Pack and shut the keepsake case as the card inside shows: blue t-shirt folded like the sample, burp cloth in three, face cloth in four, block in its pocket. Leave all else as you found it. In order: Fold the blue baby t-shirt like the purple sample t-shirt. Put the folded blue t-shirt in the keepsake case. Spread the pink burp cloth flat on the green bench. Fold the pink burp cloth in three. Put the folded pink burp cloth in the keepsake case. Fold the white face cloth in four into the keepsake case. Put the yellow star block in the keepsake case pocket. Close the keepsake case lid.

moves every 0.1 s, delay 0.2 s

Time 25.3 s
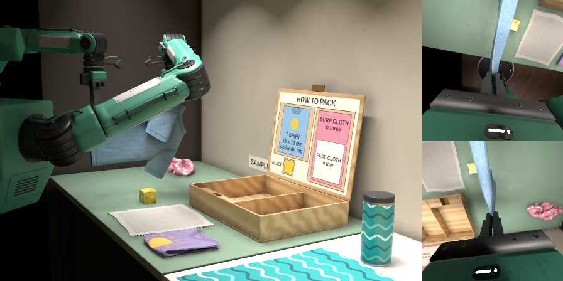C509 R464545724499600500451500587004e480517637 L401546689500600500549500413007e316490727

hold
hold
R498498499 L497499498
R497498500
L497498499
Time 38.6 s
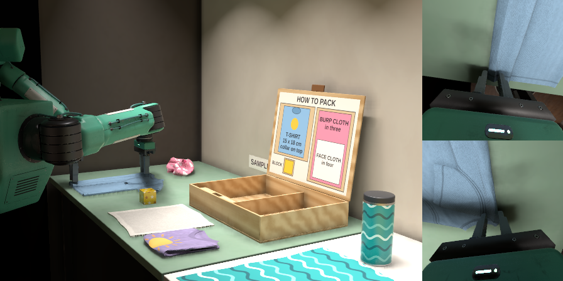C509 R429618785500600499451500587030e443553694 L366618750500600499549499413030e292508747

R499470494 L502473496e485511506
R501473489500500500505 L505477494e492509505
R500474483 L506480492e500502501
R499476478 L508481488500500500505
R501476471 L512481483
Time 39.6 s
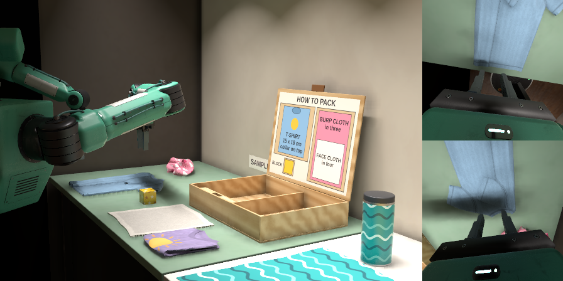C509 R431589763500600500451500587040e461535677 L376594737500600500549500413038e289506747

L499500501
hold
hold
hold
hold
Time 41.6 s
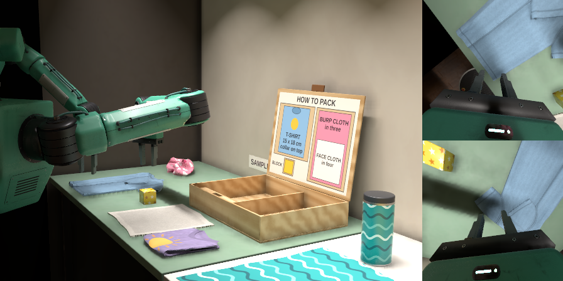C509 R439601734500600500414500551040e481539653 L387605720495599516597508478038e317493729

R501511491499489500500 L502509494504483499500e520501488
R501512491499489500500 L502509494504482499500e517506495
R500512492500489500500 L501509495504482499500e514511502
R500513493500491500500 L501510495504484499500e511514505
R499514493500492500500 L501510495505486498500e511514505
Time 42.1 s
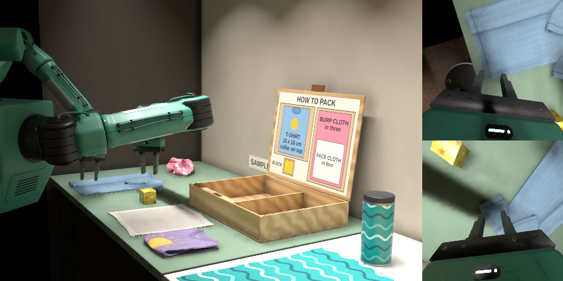C509 R440607730500600499405500533037e484543649 L388610717490597520599508508038e328492722

R499515494500492500500 L501511495505486498500e510515506
R499515495500492500500 L500511496505485498500e510514506
R499514496500493500500 L500511497505485498500
R499512497500493500500 L500510498504487497500
R499510498 L499508498503492498500e507507500
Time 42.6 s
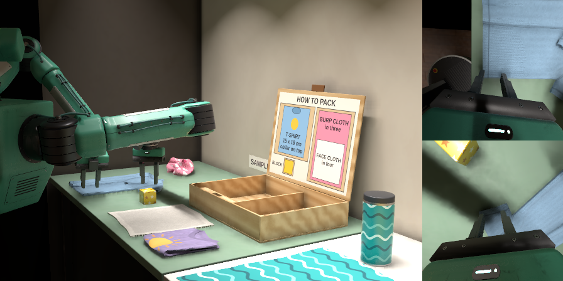C509 R441617726500600499401500515037e485547647 L390617715486596525592503540038e333499724

R498508499 L498507499e503511507
R498507500 L498506500500500500500e501512510
R499506500 L499506500e500511510
R499504499 L499505499
R499503499 L499504499
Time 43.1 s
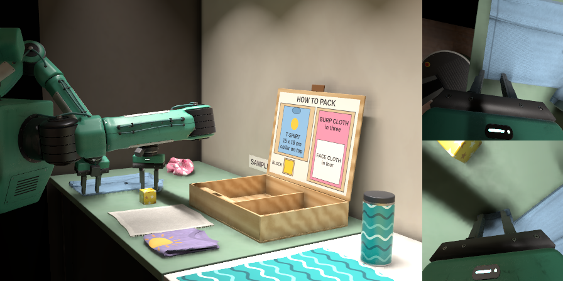C509 R440622726500600499401500510037e485550647 L390622715485595527587499549038e337503724

hold
hold
hold
R499501499500500500496 L499501500500500500496
hold
L499501500500500500496
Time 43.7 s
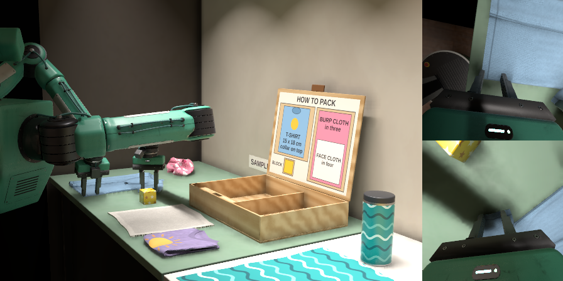C509 R440623726500600500401500510037e485550647 L390623714485595527587499549038e337505726

hold
R499501500500500500495 L499501500500500500495
hold
hold
hold
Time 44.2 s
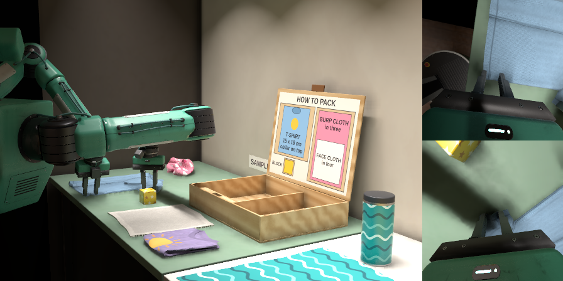C509 R440623726500600500401500510028e485550647 L390623715485595527587500549029e337505726

R499501499500500500495 L499501500500500499495
hold
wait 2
R499501499499500500495 L499501500500500500495
hold
hold
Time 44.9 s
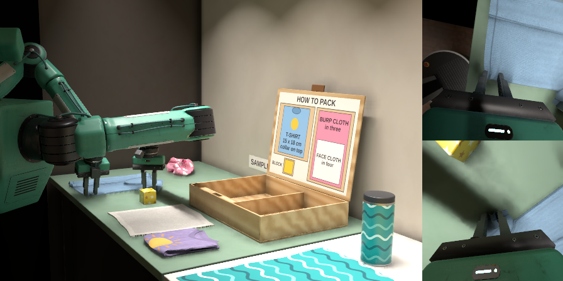C509 R440623726500600500401500510024e485551647 L390623715486595527587499549024e337505726

hold
R499501499500500499495 L498502500500500500495
hold
R499501500500500500500
hold
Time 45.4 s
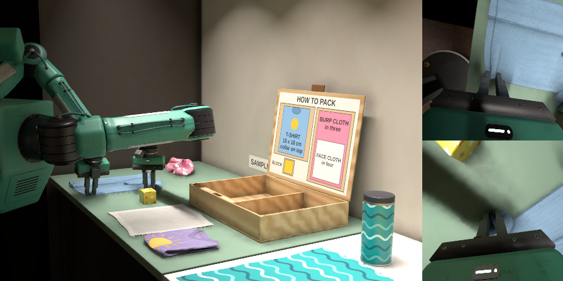C509 R440623726500600500401500510014e485550647 L390623715485595527587499549014e337505726

R500501499500500500495 L499502500500500500496
hold
L499502500500500500497
hold
R499502499499500500497 L498502499500500500497
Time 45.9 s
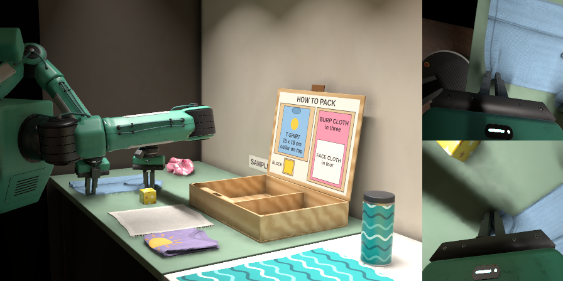C509 R440623726500600500401500510009e485550647 L390623715485595527587499549007e337505726

hold
L499502500499501500504
hold
L498502500500500500495
hold
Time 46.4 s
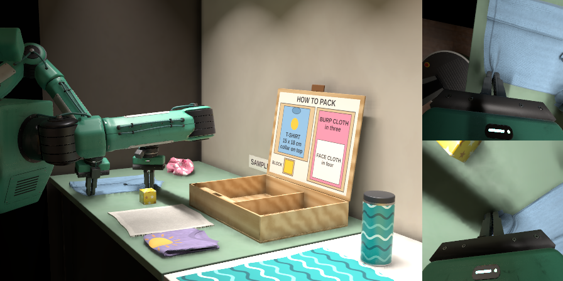C509 R440623726500600500401500510005e485551647 L390623715485595527588500548006e337505726

hold
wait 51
R498492501499500499500 L499498501499500499500
R496482504497500498500 L499494502
R494477507497500498500e492486513 L499491503499500499500
R493478507497500498500 L499490503499500499500
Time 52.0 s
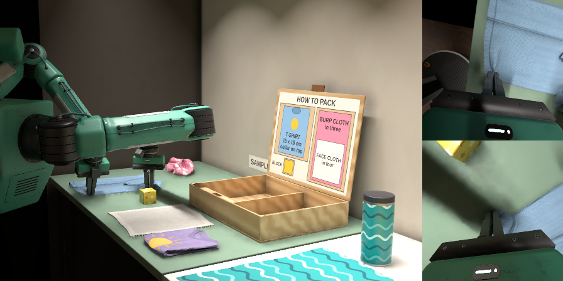C509 R440622726500600499400500510004e485550647 L390623715486595527587499549003e337505726

R493480508497500498500 L498491503498500499500
R493482509496500498500 L498492504
R492484511496500497500 L498492505498500499500
R491485513496500497500 L497492506498500498500
R489486514495500497500 L496493507497500498500
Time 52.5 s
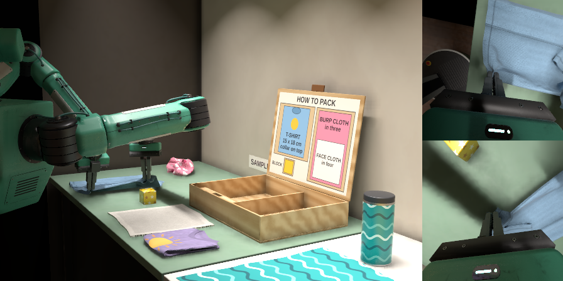C509 R437611730504600492401505510004e480543655 L390618717487596524587500549003e332503728

R488486516495500497500 L495494507497500498500
R487488519495500497500 L495494507497500498500
R486489520496500497500 L494494508497500498500
R486491522496500496500 L494495509497500499500
R486492521496500497500 L494495509497500499500
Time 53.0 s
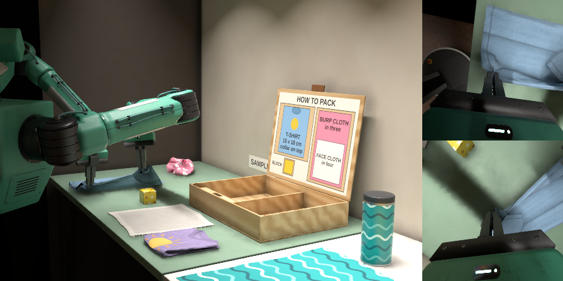C509 R432604739509598483401511509004e471540667 L388615721490598519587499549003e324503733

R491495513497500498500 L496497505
R497498504
R500499499
hold
hold
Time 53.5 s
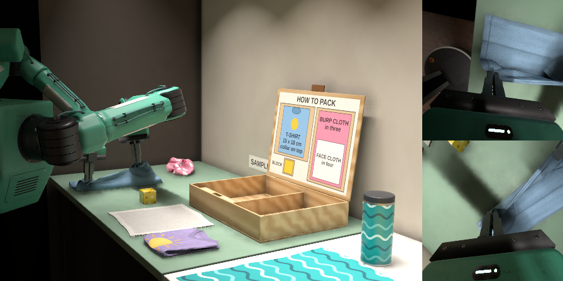C509 R427601748513596477402515508004e462539678 L386613725492599515587500549003e319503737

hold
hold
R496502504499500499500 L498501500499500499500
R492506509497500498500 L497503501497500498500
R490508511497500498500 L496504502496500497500
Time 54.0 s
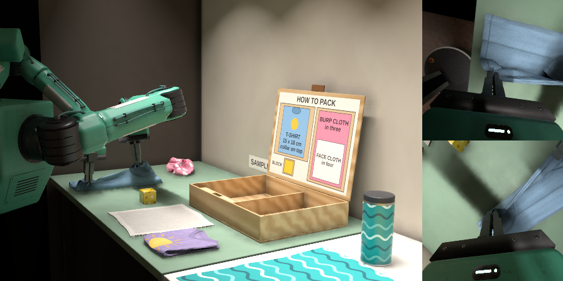C509 R427601748513597477402515508004e462539678 L386613724492598515587500549003e319503736

R491508511497500498500 L495504502497500498500
R492509510497500498500 L496504501497500498500
R493510509497500498500 L497504501497500498500e494506507
R493511508497500498500 L497505501497500498500e494506507
R493512508497500498500 L497505501497500498500e493508508
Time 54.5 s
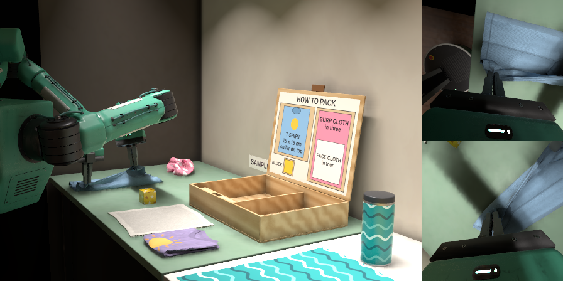C509 R423606754516595471402519507004e453542685 L385615725495599509587499549003e314506740

R494514508497500498500 L497505501496500498500e492509508
R495515507497500498500 L496505501496500498500e492509508
R495516506497500498500 L497505501497500498500e493510508
R495515505498500498500 L497505502498500498500
R497509503 L498503501498500499500
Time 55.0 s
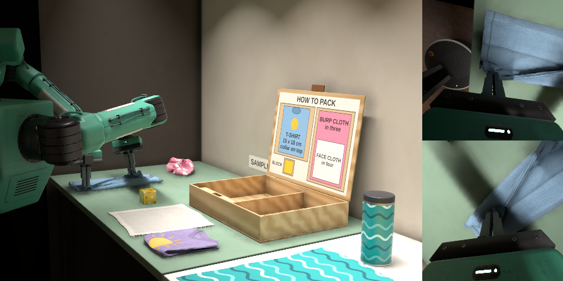C509 R420612758519592466403522506004e444547692 L383618727499600503587500549003e310509744

hold
hold
R500499499500500500500
R500499499
hold
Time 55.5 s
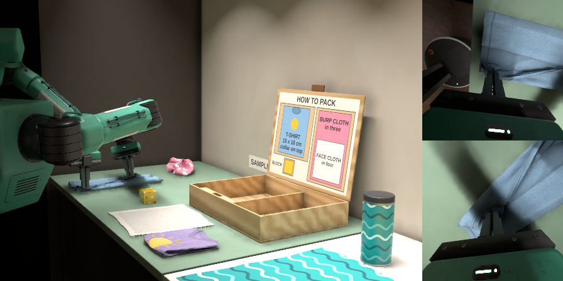C509 R419618760521591463403524506004e440550695 L382620727501600500587500549003e308511746

B500500501
R502499499 L501500499 B499499503
R504499499500501500500 L502500500500501500500 B498498505
R507499498500502500500 L504499500500502500500 B497496509
R509499498500503500500 L506499501501503500500 B496493512
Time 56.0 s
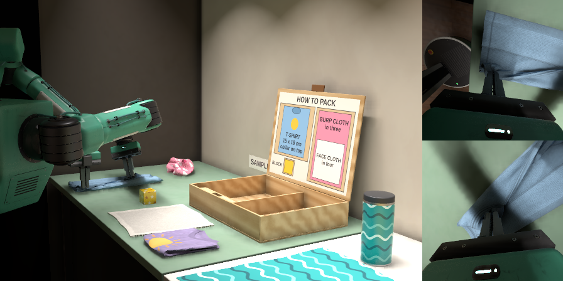C509 R419618760521591463403524505004e440550695 L382620728501600500587500549003e308511746

R511499497500503500500 L507499502501503500500 B495491516
R513499497500503500500 L509499502500504500500 B494490518
R513499497500504499500 L509500502500504500500 B493489519
R514499497500504499500 L509500503500504500500 B492489521
R515499497500504500500 L510499503500504500500 B492489522
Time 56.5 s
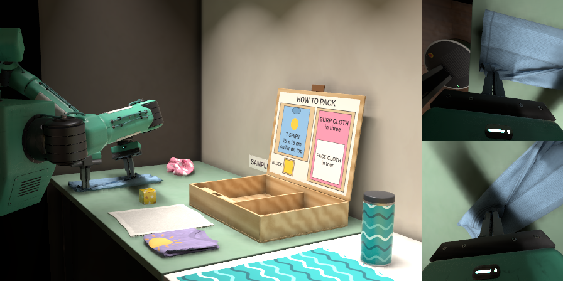C509 R419618760521591463403524505004e441551695 L383620728500600500587500549003e306513741

R514499497500504500500 L509499503500504499500 B493489521
R513499497500504500500 L509500502500504499500 B493489520
R513499497500504500500e505499497 L508499502500504500500 B494490518
R511499497500504500500 L507499501500504500500 B494491516
R508498498 L505499502500503500500 B495493514
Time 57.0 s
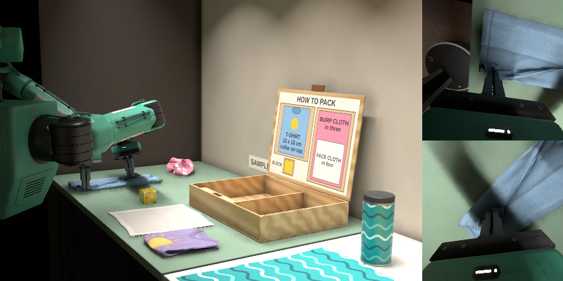C509 R419618760521590463403524505004e443551696 L383620727501600500587499549003e303516733

R505499499501502500500 L504500501 B496495510
R503499499 L502499500500501500500 B498497506
R502500499
hold
hold
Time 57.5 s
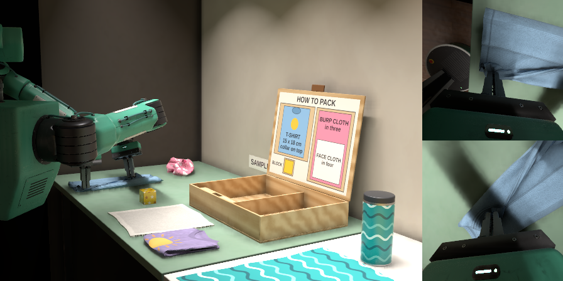C509 R419618760521591463403524506004e444550696 L383620727500600500587500549003e302518728

hold
hold
hold
R501491496497500498500 L500496498496500498500
R502483492495500497500 L500493497492500495500
R502481490494500496500 L499492497490500494500
